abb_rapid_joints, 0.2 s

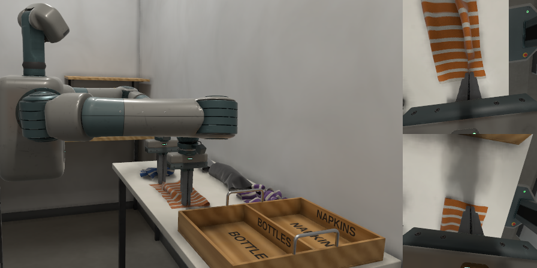R joints 94 33 -103 118 -92 79 -4, 508 -118 16, 0 0 -100, -100 0 0, 2. L joints 91 36 -98 120 86 -83 -6, 506 140 15, 0 0 -100, -100 0 0, 2. Torso joints 604. Base. Camera 47 -1274 445, 40 90 -16, 92 -40 4
T_ROB_R: MoveAbsJ [94.0,32.7,-102.6,118.2,-92.0,79.4,-4.3], vmax, fine, tool0;
T_ROB_R: g_MoveTo 1.9;
T_ROB_L: MoveAbsJ [90.5,36.4,-98.3,119.9,86.1,-82.9,-6.2], vmax, fine, tool0;
T_ROB_L: g_MoveTo 1.8;
Set_torso [604.1];
Set_base [0.0,0.0,0.0];

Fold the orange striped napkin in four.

T_ROB_R: MoveAbsJ [93.8,32.7,-102.8,119.0,-92.9,79.3,-3.9], vmax, fine, tool0;
T_ROB_R: g_MoveTo 13.9;
T_ROB_L: MoveAbsJ [90.3,36.6,-98.5,120.3,85.8,-82.8,-5.9], vmax, fine, tool0;
T_ROB_L: g_MoveTo 13.8;
Set_base [0.0,0.1,0.0];
